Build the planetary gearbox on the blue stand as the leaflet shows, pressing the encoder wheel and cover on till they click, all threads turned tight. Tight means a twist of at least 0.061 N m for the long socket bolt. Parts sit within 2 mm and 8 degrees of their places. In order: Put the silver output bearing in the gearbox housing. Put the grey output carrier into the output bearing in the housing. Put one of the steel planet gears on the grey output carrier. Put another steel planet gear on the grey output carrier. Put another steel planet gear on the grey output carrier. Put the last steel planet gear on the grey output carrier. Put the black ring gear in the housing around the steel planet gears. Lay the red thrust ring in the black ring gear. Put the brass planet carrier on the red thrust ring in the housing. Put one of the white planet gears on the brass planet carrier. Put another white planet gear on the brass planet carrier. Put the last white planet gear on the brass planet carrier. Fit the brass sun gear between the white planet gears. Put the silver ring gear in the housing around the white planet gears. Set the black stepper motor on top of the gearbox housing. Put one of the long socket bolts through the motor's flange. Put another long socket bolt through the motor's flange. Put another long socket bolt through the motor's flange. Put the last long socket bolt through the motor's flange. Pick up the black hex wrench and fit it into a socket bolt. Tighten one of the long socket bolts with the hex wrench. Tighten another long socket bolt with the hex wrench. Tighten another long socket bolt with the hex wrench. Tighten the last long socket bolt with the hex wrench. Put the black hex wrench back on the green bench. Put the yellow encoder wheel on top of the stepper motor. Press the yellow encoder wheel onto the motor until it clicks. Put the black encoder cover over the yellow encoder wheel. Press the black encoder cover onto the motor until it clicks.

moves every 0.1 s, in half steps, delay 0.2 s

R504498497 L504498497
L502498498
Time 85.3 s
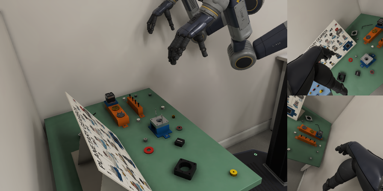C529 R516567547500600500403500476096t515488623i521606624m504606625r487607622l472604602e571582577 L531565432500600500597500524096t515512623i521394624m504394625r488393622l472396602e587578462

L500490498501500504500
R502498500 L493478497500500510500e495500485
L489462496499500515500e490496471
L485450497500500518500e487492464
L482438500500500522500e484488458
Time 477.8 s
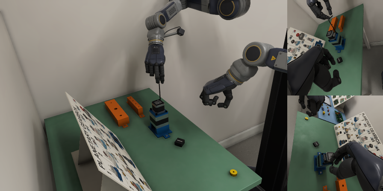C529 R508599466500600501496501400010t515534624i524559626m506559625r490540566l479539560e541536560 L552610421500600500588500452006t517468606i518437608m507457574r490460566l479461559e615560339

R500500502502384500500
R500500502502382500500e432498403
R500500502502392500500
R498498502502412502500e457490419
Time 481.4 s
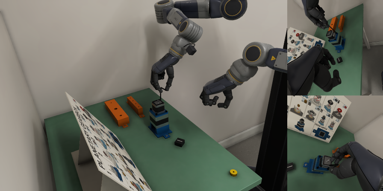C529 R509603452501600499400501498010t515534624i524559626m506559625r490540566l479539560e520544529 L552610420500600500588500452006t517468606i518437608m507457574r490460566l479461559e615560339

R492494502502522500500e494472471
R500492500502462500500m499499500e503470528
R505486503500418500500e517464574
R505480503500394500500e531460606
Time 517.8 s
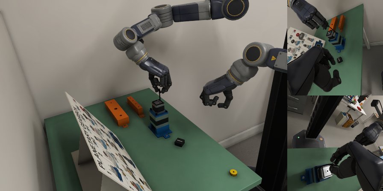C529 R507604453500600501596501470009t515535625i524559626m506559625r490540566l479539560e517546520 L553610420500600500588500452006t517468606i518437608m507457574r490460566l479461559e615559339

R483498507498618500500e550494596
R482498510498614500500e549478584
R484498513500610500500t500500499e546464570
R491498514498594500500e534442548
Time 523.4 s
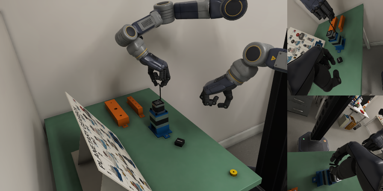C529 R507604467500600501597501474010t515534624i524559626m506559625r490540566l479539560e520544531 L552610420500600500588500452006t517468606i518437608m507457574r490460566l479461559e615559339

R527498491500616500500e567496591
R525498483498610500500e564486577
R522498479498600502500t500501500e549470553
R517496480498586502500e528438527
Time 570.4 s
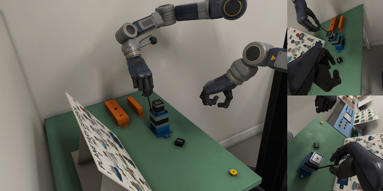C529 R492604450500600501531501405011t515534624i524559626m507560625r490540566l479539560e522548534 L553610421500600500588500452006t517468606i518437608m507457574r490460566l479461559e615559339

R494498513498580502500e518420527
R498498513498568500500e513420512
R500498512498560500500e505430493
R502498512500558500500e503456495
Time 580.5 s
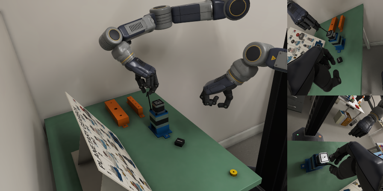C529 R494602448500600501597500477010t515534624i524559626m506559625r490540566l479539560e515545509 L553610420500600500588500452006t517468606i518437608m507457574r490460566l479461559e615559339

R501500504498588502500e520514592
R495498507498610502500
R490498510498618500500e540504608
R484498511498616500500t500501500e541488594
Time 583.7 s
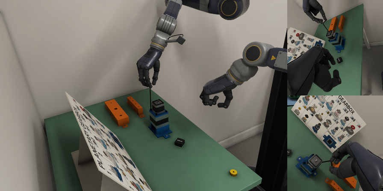C529 R499600460500600501429501430010t515534625i524559626m506560625r490540566l479539560e535528552 L552610420500600500588500452006t517468606i518437608m507457574r490460566l479461559e615559339

R502498502500436500500
R502498502500430500500e489564496
R502498502500422500500e480560482
R503500504500414500500
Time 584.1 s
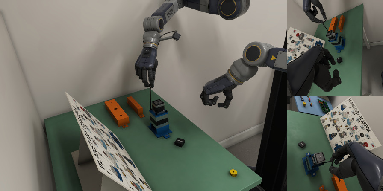C529 R499600460500600501469501405010t515534625i524559626m506560625r490540566l479539560e536533555 L553610420500600500588500452006t517468606i518437608m507457574r490460566l479461559e615559339

R501500504500400500500e456540443
R501498504500388500500
R500498502500382500500e440500404
R500500502502388500500
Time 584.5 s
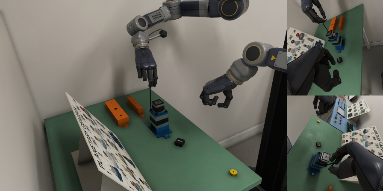C529 R499600461500600500533500406010t515534625i524559626m506560625r490540566l479539560e530545548 L552610421500600500588500452006t517468606i518437608m507457574r490460566l479461559e615559339

R500498502502406502500
R500498502502430502500e472488428
R500498502502462502500
hold
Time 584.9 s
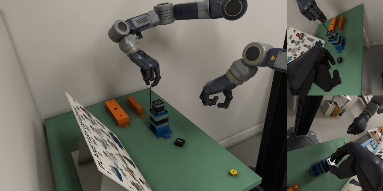C529 R498600461500600499591499458010t515534625i524559626m506560625r490540566l479539560e519545529 L552610420500600500588500452006t517468606i518437608m507457574r490460566l479461559e615559339

hold
hold
R502506500500498500500
R502512502500496500500
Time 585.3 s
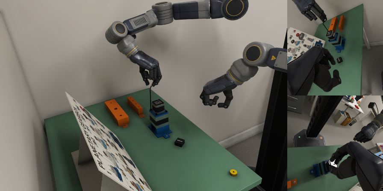C529 R498600462500600500596500474010t515534625i524559626m506560625r490540566l479539560e518543524 L553610420500600500588500452006t517468606i518437608m507457574r490460566l479461559e615559339

R502516502
R502516502500504500500
R502510500500530502500
R504502499500560502500e518506551
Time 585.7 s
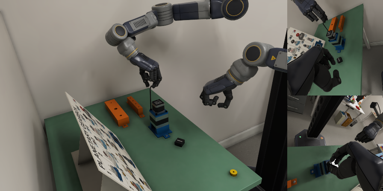C529 R498602462500600500597500475010t515534625i524559626m506560625r490540566l479539560e518545523 L553610420500600500588500452006t517468606i518437608m507457574r490460566l479461559e615559339

R510500498500588500500
R517498495498608500500e550510598
R522498488498614500500e555498595
R523496483498612500500t500501500m500499500e552484577
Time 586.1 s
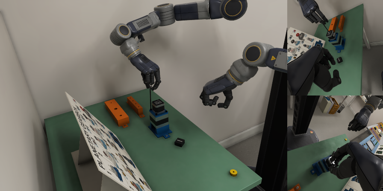C529 R499604461500600501579501439010t515534625i524559626m506560625r490540566l479539560e522547534 L552610420500600500588500452006t517468606i518437608m507457574r490460566l479461559e615559339

R518496480498596500500e539470555
R514498479498580500500e520446529
R511500482498570502500e508424509
R507498482498566502500e498414490
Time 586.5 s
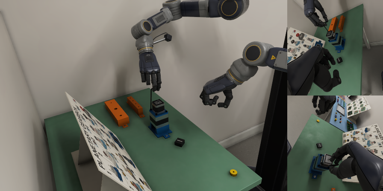C529 R502604458500600501511501401011t515534625i524559626m506560625r490540566l479539560e532543551 L553610421500600500588500452006t517468606i518437608m507457574r490460566l479461559e615559339

R505498485498560500500t501501499e491428477
R505498485500554500500e488464480
R503498485500554500500e484498481
R501498485498556500500m500499500
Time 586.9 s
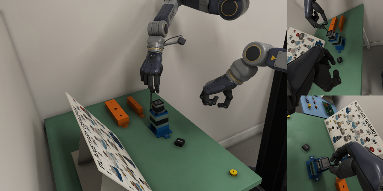C529 R503604455499600501463501407010t515534625i524559626m506560625r490540566l479539560e533527550 L552610420500600500588500452006t517468606i518437608m507457574r490460566l479461559e615559339

R497498484498566500500
R492498481500578500500e459536447
R488498480500586502500e451530426
R482498479500600502500e447532394
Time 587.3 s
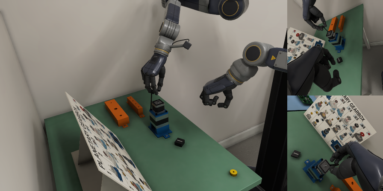C529 R503604451500600500427500431010t515534624i524559626m506560626r490540566l479539560e528530545 L553610421500600500588500452006t517468606i518437608m507457574r490460566l479461559e615559339

R476498482500612500500e450528379
R473498487500618500500t500500501e459532374
R474500493502616502500m501499499e474534381
R480502500502598500500e486522409
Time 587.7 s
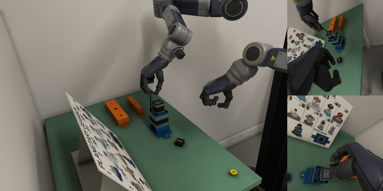C529 R499604447500600499400500497010t515534624i524559626m506559626r490540566l479539560e518536525 L553610420500600500588500452006t517468606i518437608m507457574r490460566l479461559e615559339

R487498505502568500500m500499499e495484436
R495494505502508500500e499460486
R500490502500452500500e504460530
R505486503500412500500t500501499e511474575
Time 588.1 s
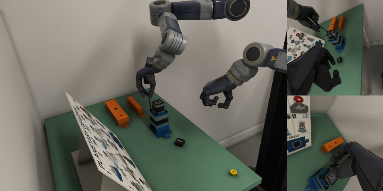C529 R494604446500600500422500563010t515534625i524559626m507559625r490540566l479539560e515539506 L552610420500600500588500452006t517468606i518437608m507457574r490460566l479461559e614559339

R504480501500392500500m500501501
R506484501500384500500
R506490501500386500500t500499500e538484611
R507494503500398500500e539482586
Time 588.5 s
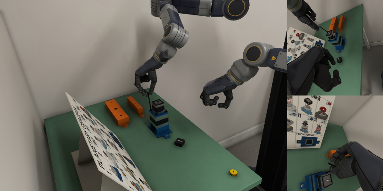C529 R494601446500600500401500512009t515535624i524559626m507559625r490540566l479539560e517532520 L553610420500600500588500452006t517468606i518437608m507457574r490460566l479461559e615559339

R505498503500412500500
R504500501498422500500
R502496502498430498500
R500496502498434498500e510512520
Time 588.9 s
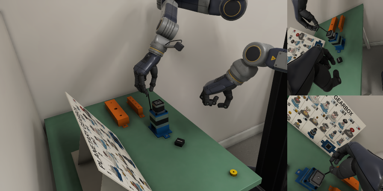C529 R495601447500600502420501440010t515534624i524559626m507559626r490540566l479539560e524529538 L553610421500600500588500452006t517468606i518437608m507457574r490460566l479461559e615560339

R500496502498436500500
R503500504498434500500e499544504
R503500504500430500500 Le498506502
R502498502500426500500
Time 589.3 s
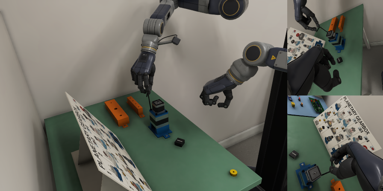C529 R495600447500600501459501409010t515534624i524559626m507559626r490540566l479539560e527532544 L553610421500600500588500452006t517468606i518437608m507457574r490460566l479461559e615559339

R502498502500418500500e478556461
R501498504500404500500
R503500504500392500500e461522416
R501500504500384500500
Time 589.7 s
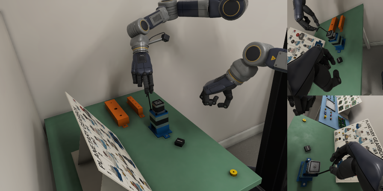C529 R495600448500600501514501401010t515534624i524559626m507559626r490540566l479539560e525544540 L552610420500600500588500452006t517468606i518437608m507457574r490460566l479461559e615560339

R500498502500388502500e462488387
R500498500500406502500
R500498502502430502500
R500498502502462502500
